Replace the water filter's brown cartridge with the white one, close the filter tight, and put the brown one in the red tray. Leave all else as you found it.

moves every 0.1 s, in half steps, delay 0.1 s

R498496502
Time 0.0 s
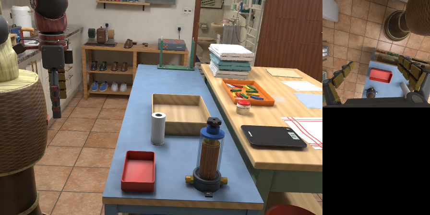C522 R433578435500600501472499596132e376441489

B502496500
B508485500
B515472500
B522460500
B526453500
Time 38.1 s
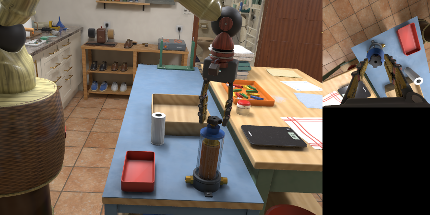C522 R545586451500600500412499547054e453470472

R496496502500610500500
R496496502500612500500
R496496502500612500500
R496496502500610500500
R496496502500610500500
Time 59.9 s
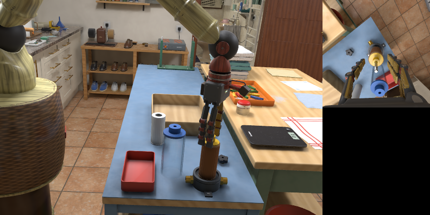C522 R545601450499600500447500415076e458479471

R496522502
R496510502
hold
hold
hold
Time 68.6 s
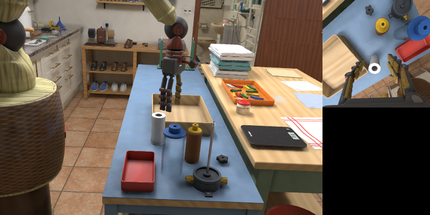C522 R513599510501600499447500415077e437458500

R456522540
R476524520
R491520507
R498512500
hold
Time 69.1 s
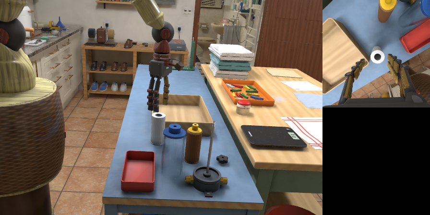C522 R504605520500600499447499415077e435458505

hold
hold
hold
hold
R500498496
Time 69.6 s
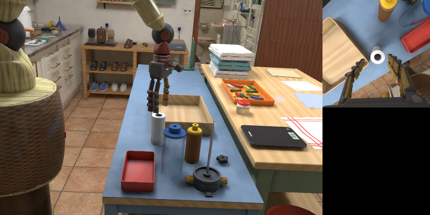C522 R504606520500600499447500415077e435459505

hold
R498498496
hold
hold
R498500498
R497514494
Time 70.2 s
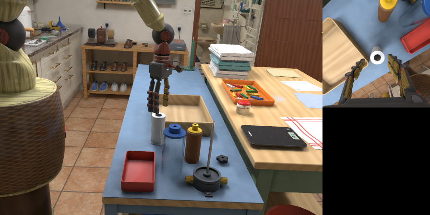C522 R504606519500600500447500415077e435459505

R493532489
R493546491
R496548496
R498540500
R496528500
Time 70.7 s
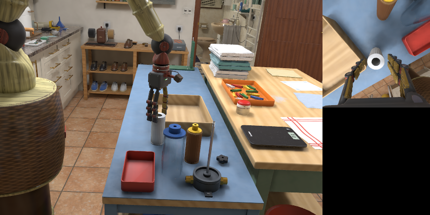C522 R503616518500600499447499415077e440463505

R498512500
hold
R498496498
hold
R498496498502500500468
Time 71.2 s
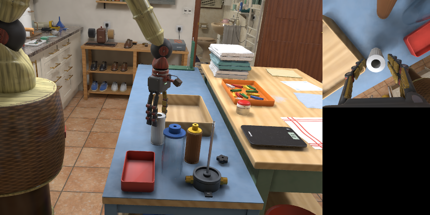C522 R503619518500600499447499415077e442466506

hold
hold
hold
hold
hold
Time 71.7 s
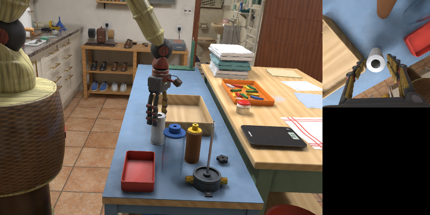C522 R503619518500600500447500415069e442466505

hold
hold
hold
hold
hold
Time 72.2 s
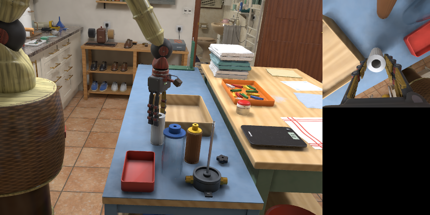C522 R503619518500600500447500415054e442466505

hold
R498496498
R498482498
R500462496
R507440487
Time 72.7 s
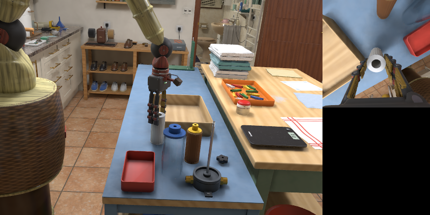C522 R503617518500600500447500415053e441465505

R514426473
R526418456
R535414445
R538418437
R540420433498500500500
